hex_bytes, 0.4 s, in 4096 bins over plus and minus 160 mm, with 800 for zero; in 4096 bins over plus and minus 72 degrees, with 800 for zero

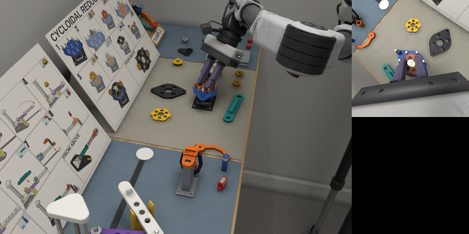R 93 623 926, -43 84 -34, -62 0 78, 23. Camera 697, 1 63 78, 100 -2 0

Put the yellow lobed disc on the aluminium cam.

9CE8206647F47CA8146E9
